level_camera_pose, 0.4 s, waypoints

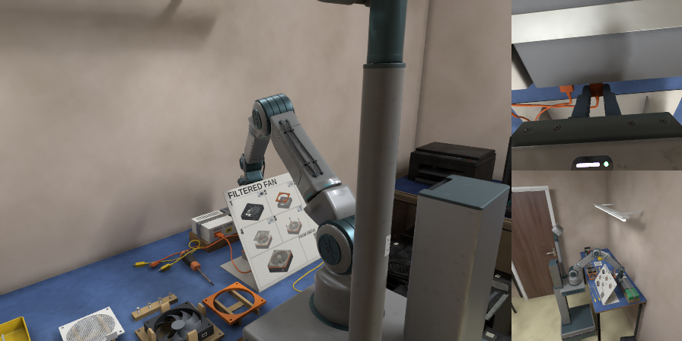R -4 546 1189, 9 99 -12, 76 0 65, 19. Base. Camera 612, -1 28 96, 100 3 0
R499636547509599488576500565019 B500500500

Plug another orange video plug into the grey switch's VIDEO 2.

R499636547509599488576500565000 B501500500
